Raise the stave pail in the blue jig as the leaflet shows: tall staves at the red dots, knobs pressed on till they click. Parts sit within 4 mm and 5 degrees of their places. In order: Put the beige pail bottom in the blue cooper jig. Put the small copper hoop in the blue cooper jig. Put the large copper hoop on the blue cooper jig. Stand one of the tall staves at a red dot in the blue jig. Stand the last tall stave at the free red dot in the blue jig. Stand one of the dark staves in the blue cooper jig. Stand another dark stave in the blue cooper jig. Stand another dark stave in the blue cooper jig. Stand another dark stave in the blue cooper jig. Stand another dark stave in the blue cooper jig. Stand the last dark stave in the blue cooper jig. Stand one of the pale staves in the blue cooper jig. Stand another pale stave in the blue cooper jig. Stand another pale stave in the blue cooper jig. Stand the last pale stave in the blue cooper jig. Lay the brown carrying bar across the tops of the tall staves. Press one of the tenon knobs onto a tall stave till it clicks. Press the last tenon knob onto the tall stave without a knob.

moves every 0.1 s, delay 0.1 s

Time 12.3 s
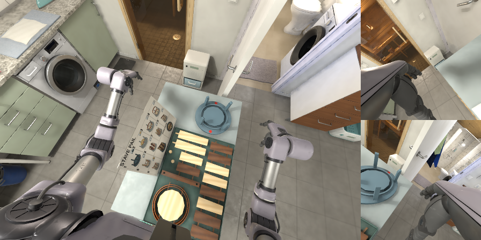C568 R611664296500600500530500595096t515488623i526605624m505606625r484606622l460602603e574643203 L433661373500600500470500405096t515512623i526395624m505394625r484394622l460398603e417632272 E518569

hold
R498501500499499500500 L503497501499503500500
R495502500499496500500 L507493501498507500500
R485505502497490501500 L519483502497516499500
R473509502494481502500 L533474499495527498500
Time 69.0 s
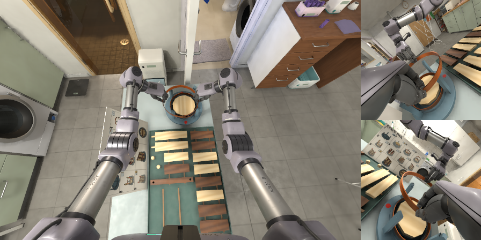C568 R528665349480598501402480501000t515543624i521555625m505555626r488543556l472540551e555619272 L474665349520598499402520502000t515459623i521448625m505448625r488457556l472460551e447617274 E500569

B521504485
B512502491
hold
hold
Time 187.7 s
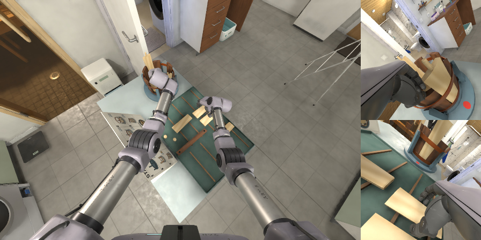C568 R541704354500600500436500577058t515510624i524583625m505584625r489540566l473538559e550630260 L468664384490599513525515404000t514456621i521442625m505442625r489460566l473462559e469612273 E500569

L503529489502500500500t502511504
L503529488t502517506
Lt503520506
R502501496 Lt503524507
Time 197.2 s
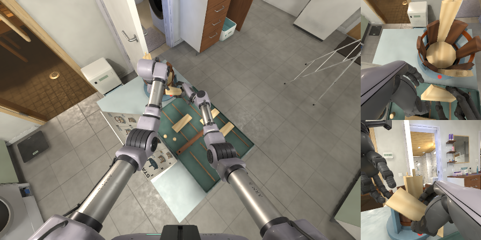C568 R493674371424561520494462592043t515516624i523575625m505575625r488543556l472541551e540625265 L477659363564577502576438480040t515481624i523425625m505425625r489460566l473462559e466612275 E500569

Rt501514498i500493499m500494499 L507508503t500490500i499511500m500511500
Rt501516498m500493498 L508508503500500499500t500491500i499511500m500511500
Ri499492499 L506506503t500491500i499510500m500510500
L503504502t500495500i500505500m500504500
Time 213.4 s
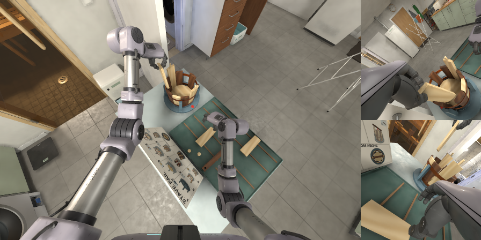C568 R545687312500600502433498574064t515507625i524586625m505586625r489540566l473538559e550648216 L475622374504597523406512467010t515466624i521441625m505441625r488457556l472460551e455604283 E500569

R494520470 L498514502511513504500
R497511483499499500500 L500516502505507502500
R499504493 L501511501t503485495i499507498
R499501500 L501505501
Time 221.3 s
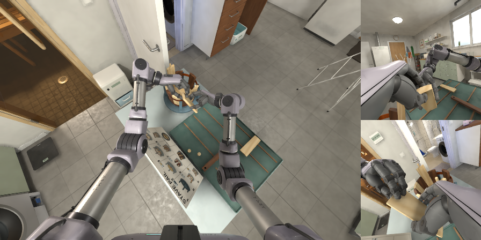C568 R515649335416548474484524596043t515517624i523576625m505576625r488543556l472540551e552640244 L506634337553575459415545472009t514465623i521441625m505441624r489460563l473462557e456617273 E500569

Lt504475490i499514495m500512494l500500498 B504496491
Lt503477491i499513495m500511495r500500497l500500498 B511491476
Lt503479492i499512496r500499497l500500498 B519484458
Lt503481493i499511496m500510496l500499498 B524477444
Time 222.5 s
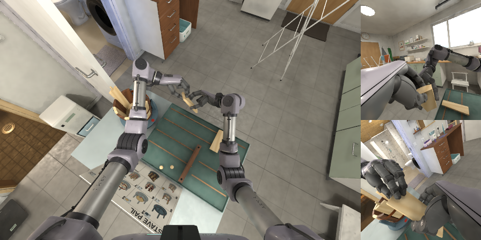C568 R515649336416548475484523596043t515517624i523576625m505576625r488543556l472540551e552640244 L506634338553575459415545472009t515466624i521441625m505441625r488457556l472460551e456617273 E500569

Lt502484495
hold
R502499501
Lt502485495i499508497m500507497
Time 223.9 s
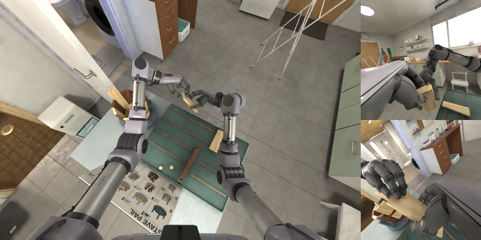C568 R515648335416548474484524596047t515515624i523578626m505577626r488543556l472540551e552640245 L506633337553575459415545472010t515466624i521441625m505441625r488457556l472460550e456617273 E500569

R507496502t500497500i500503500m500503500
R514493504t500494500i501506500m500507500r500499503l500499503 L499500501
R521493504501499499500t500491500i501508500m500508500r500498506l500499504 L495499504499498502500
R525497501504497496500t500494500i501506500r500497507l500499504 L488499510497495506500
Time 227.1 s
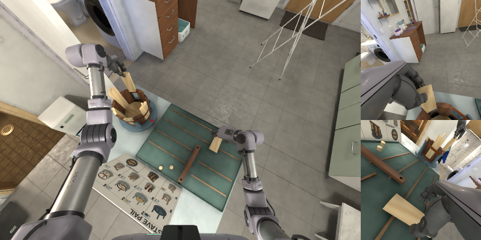C568 R562694296500600500412500548060t515509625i524584626m505585625r489540566l473538560e576646207 L424638374532594490504488401009t515466624i521442625m505441625r488457556l472460550e429609278 E500569

L500528497
R500501501 L500530497
L500529497501500500500
R500502500 L500530496
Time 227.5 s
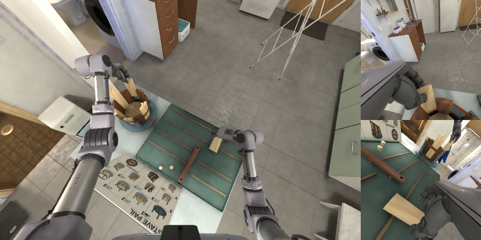C568 R562694297500600499412500548060t515509625i524584626m505585625r489540566l473538560e576646208 L425651373532594490504488401009t515466624i521442625m505441625r488457556l472460550e429613275 E500569

R500502500 L500526496501500500500
R500502500 L500521497
L499516498
R499502500 L499510500
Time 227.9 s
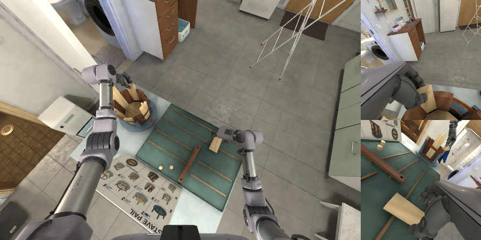C568 R562695296500600499412500548060t515509625i524584626m505585625r489540566l473538560e576646208 L425660371532594491503489401009t515466624i521442625m505441625r488457556l472460550e430616273 E500569

R499507500 L500507502
R500513500 L500505504
R500514500 L500506502
R500513500 L500507499
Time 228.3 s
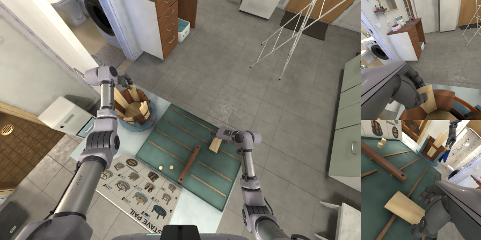C568 R561699296500600499412500548060t515509625i524584626m505585625r489540566l473538560e575647208 L424663372532594491503489401009t515466624i521442625m505441625r488457556l472460550e430615274 E500569

R500511500 L500509497
R500509500 L500511497
R500506500 L500513499499500500500
R500504500 L499513500
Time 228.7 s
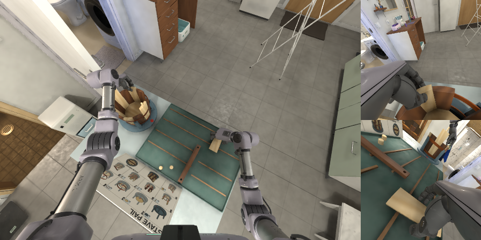C568 R561703296500600499412500548060t515509625i524584626m505585625r489540566l473538560e574647209 L424667371532594490503489401009t515466624i521442625m505441625r488457556l472460550e430616274 E500569

L499507501
hold
L500501499
hold
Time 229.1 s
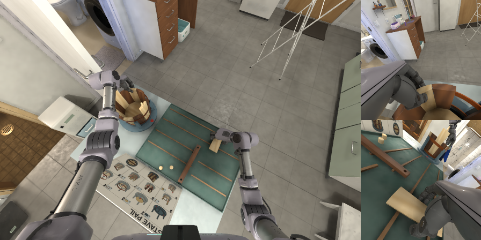C568 R561704296500600500412500548060t515509625i524584626m505585625r489540566l473538560e574647208 L424669371532594490503488401009t515466624i521442625m505441625r488457556l472460550e430615274 E500569

Rt500501500i500499500m500498500 Lt501489497i499507498m500505498
Rt500505500i500495500m500495500 Lt500496499i500502499m500502499
Rt500508500i499492500m500495500 L500500500t500501500i500499500m500499500
Rt500504500i500495500m500495500
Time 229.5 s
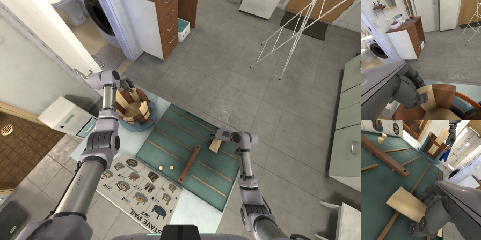C568 R561704296500600500412500548052t515513625i523580626m505580625r489540566l473538560e574647208 L424669371532594490504488401011t515467624i522441625m505441625r488457556l472460550e430615274 E500569

Rt500504500i500495500m500495500 Lt500501500i500499500m500499500
Rt500504500i500496500m500495500 Li500499500m500499500
L500499500t500503500i500497500m500497500
R500497500t501511498i500495499m500495498r500500499l500500499 L500492501t500507500i501493500m500493500r500501503l500501503
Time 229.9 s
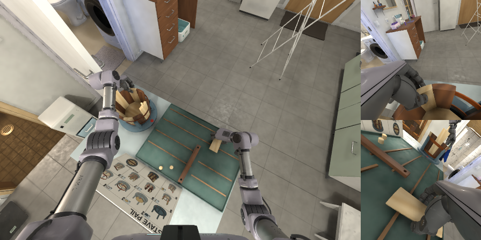C568 R561704296500600500412500548046t515516625i523576626m505576626r489540566l473538560e574647208 L424669371532594490504488401015t515469624i522439625m505439625r488457556l472460550e430615274 E500569

R500493500t502523495i499489498m500490497r500500497l500500497 L501483502t500510500i501490500m500490500r500501505l500501504
R499483501t502527493i499487497m500488496 L504474503500501500500t500511500i501488500m500489500r500501505l500501504
R497475503499502502500t502523495i499488498m500490497r500500497l500500497 L510471502500504499500t500511500i501488500m500489500r500501506l500501505
R490472511494507506500t501521496i499487498m500489498r500500497l500500498 L525476497502509497500m500491500r500501505l500501504
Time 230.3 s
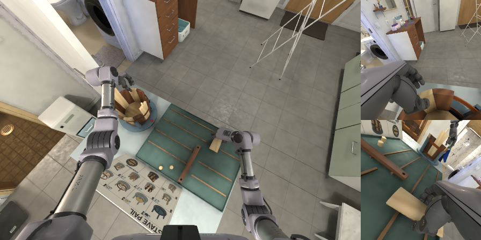C568 R561697297499600499413500549042t515518624i523576625m505575625r489540563l473538557e575647208 L426660372532594490501489401040t515481624i523425625m505426625r488459561l473461555e431615275 E500569

R481474519489513511500t501518497i499489498m500490498l500500498 L541484491503515495500r500501504l500501504
R471476528484517515500t501516497i499491498m500491498r500500497l500500498 L550491486504519494500i500498500
R464477533480520518500t502513498i499492499m500493498l500500498 L554491482504522493500
R460478536478520519500t502511498i500494499m500494498r500501497l500501498 L554490479505522493500r500500501
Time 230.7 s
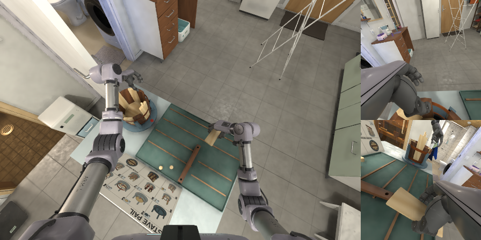C568 R549687306477595481427496568043t514517624i523575625m505575625r489540559l473538554e570646221 L445654367536592486476495403049t514485624i523421625m505420625r489460565l473462559e436620271 E500569

R458478536476519519500t502510499m500495499l500501498 L554489477506523493500
R456478536475517519500i500495499r500501498l500501498 L552488474508523493500
R454479536474516519500t501512498i500494499r500501498 L550485472509523492500
R450480535473515518500t501513498l500501499 L548483468509523492500
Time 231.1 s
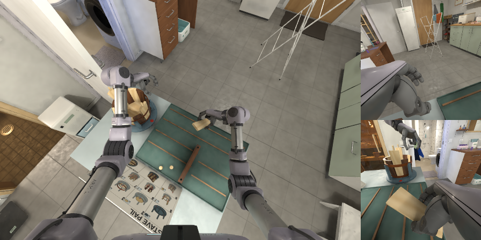C568 R529677321446573459446507584043t515517624i523575625m505575625r488542557l473539552e561642241 L467648356540590484447509416050t514485624i523421625m505420625r489460566l473462559e443626266 E500569

R449481533473513516500m500494499r500501499l500501499 L546483467510523492500
R449482530473511515500t500514498i499493499l500501499 L542485467510522492500
R452485525474509513500r500501500 L537488469510520492500
R466490516481506509500 L529499476507514494500
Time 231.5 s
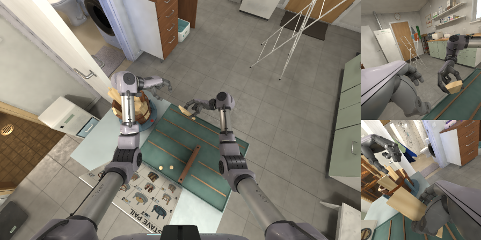C568 R507669333425539446456531584043t514517624i523575625m505575625r488543556l472540551e551632258 L485642342544589485426527439050t514485624i523421625m505420625r489460566l473462559e450631260 E500569

R481495508490503504500 L521510485503508497500
R493498503496501501500t502512498 L513513492
L506508497500501499500
L502504500
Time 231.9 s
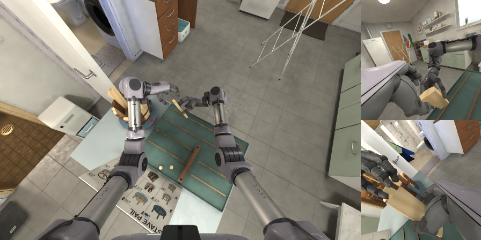C568 R502667335423531444456537582043t515517624i523575625m505575626r488543556l472540551e549629262 L491645338545588485422530445050t514485624i523421625m505420625r489460566l473462559e454632257 E500569

R500501499501501500500
L500500500
hold
hold
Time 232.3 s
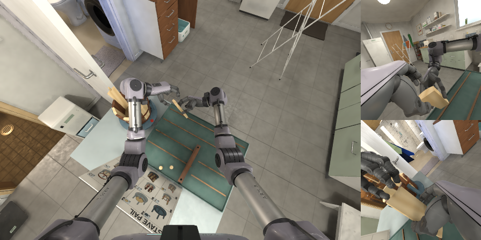C568 R502667335422531445457537582043t515517624i523575625m505575626r488543556l472540551e549630261 L491646338546588485422531445050t514485624i523421625m505420625r489460566l473462559e454632257 E500569

hold
L503502500500500501500t501496500i500503500m500503500
L505504499499500502500t501493500i499507500m500506500
L507508498498500503500t500490500i499510500m500509500
L506510498t500489500i499511500m500510500
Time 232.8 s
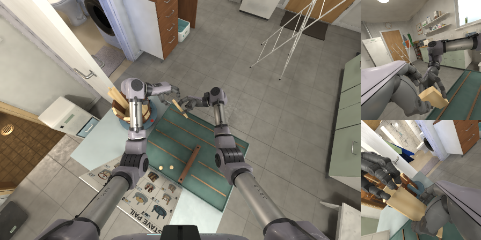C568 R502667335422531445457537582043t515517624i523575625m505575626r488543556l472540551e549630261 L492647338544588484422529444041t515481624i523425625m505425625r489460566l473462559e456632257 E500569

L505510498t500490500i499511500m500511500
L503508499500500501500t500490500i499511500m500511500
L503505499t500492500i499506500m500509500
L502503500t500497500i500505500m500504500
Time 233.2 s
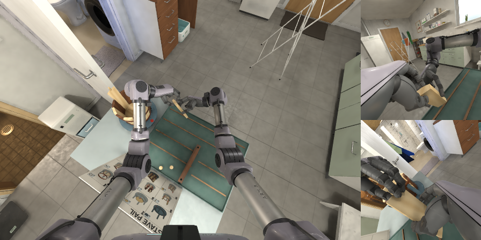C568 R502667335422531445457537582043t515517624i523575625m505575626r488543556l472540551e549630261 L494651337542589483421527444015t515468624i522439626m505438625r489460566l473462559e458633256 E500569

Lt500501500i500502500m500499500
Lt501489496i499507498m500504498r500500499l500500499
Lt502478492i499511496m500509496r500500497l500500497
Lt503476490i499512495m500511495
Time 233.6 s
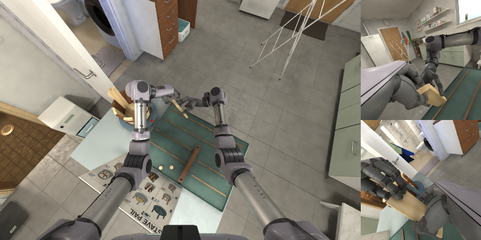C568 R502667335422531445457537582043t515517624i523575625m505575626r488543556l472540551e549630261 L494651337542589483421527444011t515466624i521441626m505440625r489460566l473462559e458633256 E500569

Rt501510499i500495500m500495499 Lt503478492i499513495r500500497
R500498501t500503500i500498500m500498500 L500498500t503480492m500510496r500500497l500500498
R500496501t500499500i500501500m500501500 L500496500t503480493i499512496m500509496l500500498
Lt503481493r500500497l500500498
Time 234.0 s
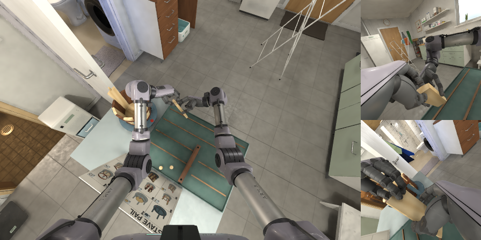C568 R502666335422531445457537582045t515516624i523576626m505575626r488543556l472540551e549630261 L494651337542589483421527444009t515465624i521441625m505441624r489460561l473462556e458632256 E500569

Ri500501500m500501500 Lt502482494i499511496m500508497l500499498
Rt500499500i500501500m500501500 Lt502483494i499510496m500507497r500499497l500499498
R502499501t500497500i500503500m500503500 Lt502484494r500499497l500499498
R506497504t500493500i501506500m500507500r500499503l500499502 Lt502485495i499509497l500499498
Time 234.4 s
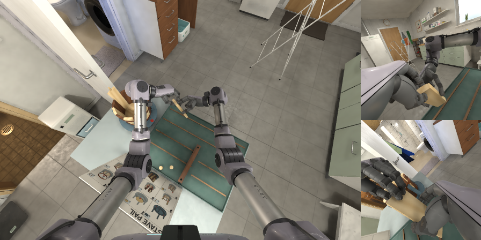C568 R502666335422531445457537582048t515514624i523577626m505577626r488543556l472540551e549630261 L494650337542589483421527444009t515466624i521441625m505441625r488459558l473461553e458632256 E500569

R513495508t500492500i501508500m500509500r500499505l500499504 L499499500m500506497r500499498
R522494513t500495500r500499505l500499504 L496498503501500502500l500499499
R531494514r500499505l500499505 L490495509501500504500r500499499
R540495511r500499505l500499504 L478488520503501510500
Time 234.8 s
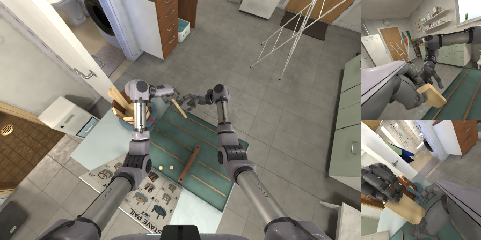C568 R509664339422531445457537582063t515507624i524585626m505586626r488542561l473539555e555626266 L493650338541590484421526445010t515466624i521441626m505441625r488458556l472460551e458632257 E500569

R546498507r500499504l500499504 L465480529505502515500
R544500503 L456474532505502518500
R537500501r500499501 L454470530504502518500
R523501499 L452466528504501518500
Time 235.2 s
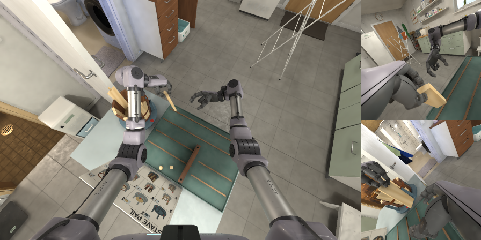C568 R527663341422531445457537582064t514507624i524586625m505586626r489541565l473538559e566622269 L477642350521597489416512448010t515466624i521441626m505441624r488457556l472460551e452621271 E500569

R510501500 L453464525504500517500
L456465520503500515500
L459468516502499514500
L472485509501499510500
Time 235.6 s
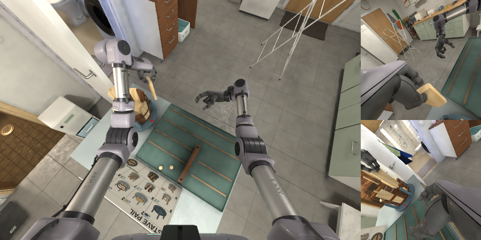C568 R531663341422531446457537582064t514507624i524586625m505586626r489540566l473538559e567621269 L457627360498600493415495448010t515466624i521441626m505441624r488457555l472460551e446608281 E500569

L483503504501500505500
L493511500500500502500
L498509499
L500504500
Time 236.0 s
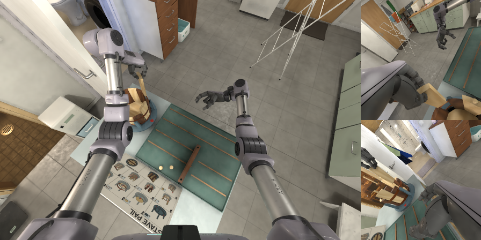C568 R531663341422531445457537582064t514507624i524586625m505586626r489540566l473538559e567621269 L450627361491599494416489447010t515466624i521441626m505441624r488457555l472460551e445607281 E500569

hold
hold
hold
L500504501
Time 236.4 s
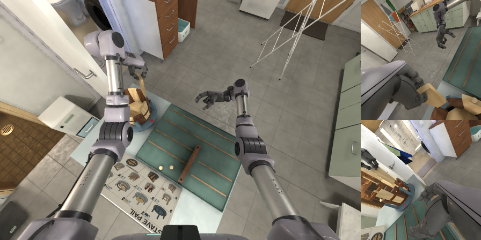C568 R531663341422531445457537582064t514507624i524586625m505586626r489540566l473538559e567621269 L450628361491599494416489447010t515466624i521441626m505441624r488457555l472460551e444607281 E500569

L499508501
L499511500
L499512499
L498515499
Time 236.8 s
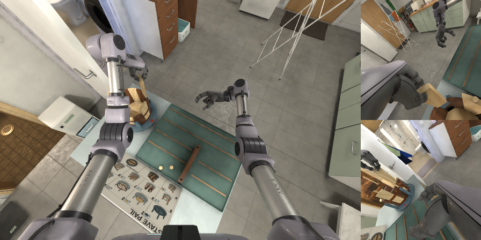C568 R531663341422531445457537582064t514507624i524586625m505586626r489540566l473538559e567621269 L450632361491599494416489447010t515466624i521441626m505441624r488457555l472460551e444609280 E500569

L497518498
L497521498
L497525498
L497528498
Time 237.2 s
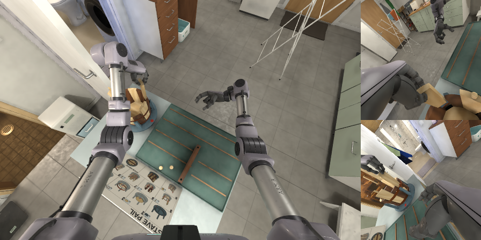C568 R531663341422531445457537582064t514507624i524586625m505586626r489540566l473538559e567621269 L449641361491599494416489447010t515466624i521441626m505441624r488457555l472460551e444612278 E500569

L496529498
L496531498501499499500
L496529498
L497526498
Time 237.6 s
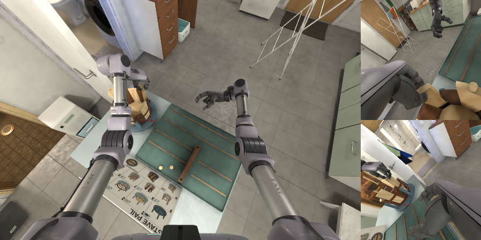C568 R531663341422531445457537582064t514507624i524586625m505586626r489540566l473538559e567621269 L447654360492599494416490447010t515466624i521441626m505441624r488457555l472460551e442616275 E500569

L498521498
L499515499t503486496
L500510499
L502507501
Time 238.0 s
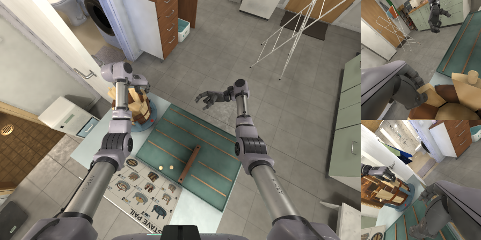C568 R531663341422531445457537582064t514507624i524586625m505586626r489540566l473538559e567621269 L446661359492600494416490447010t515466624i521441626m505441624r488457555l472460551e442618273 E500569

L503506502
L502506501
L500507499
L499509498
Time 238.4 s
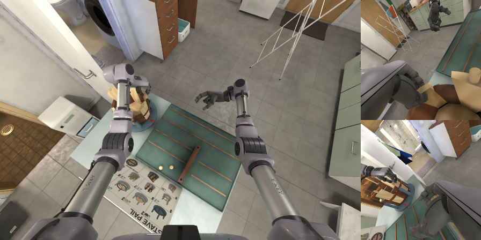C568 R531663341422531445457537582064t514507624i524586625m505586626r489540566l473538559e567621269 L447664360492599494416490447010t515466624i521441626m505441624r488457555l472460551e442618273 E500569

L499510498t501487496m500505499
L499510499
L500509499499500501500
L501508499t502488496m500505498
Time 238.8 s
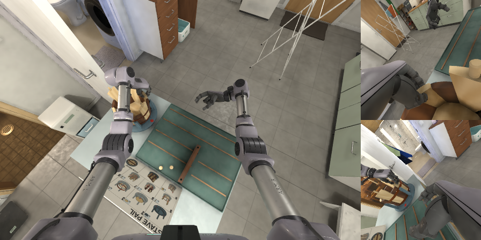C568 R531663341422531445457537582064t514507624i524586625m505586626r489540566l473538559e567621269 L447668359491599494416489447010t515466624i521441626m505441625r488457555l472460551e442619273 E500569

L501505500i499508497
L500503500t502489497
Lm500504498
L500501500
Lt501488496
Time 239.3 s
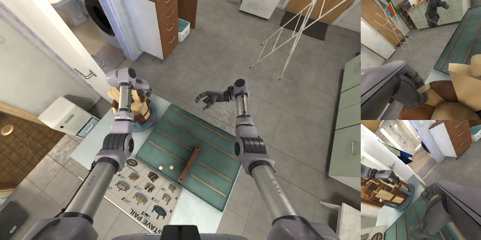C568 R531663341422531445457537582064t514507624i524586625m505586626r489540566l473538559e567621269 L447669359491599494416489447010t515466624i521442625m505441625r488457555l472460551e443618273 E500569

Lt501491497i500506498m500503499
Lt500497499i500502499m500501499
L500500499t500501500i500499500m500499500
hold
L500500500t500501500i500499500m500499500
Li500499500m500499500
L500499501t501503500i500497500m500497500
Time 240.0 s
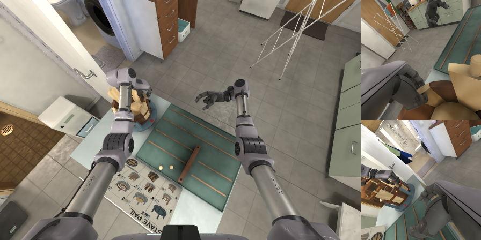C568 R531663341422531445457537582064t514507624i524586625m505586626r489540566l473538559e567621269 L447669359491599494416489447014t515468624i522440626m505440625r488457555l472460551e443618273 E500569

L501492501t501506500i501493500m500494500r500501503l500501502
L502483501t500509500i501490500m500490500r500502506l500502505
L503474502t500511500i501489500m500489501r500502508l501502506
L502472502t500511500i501489500m500488501l500501505
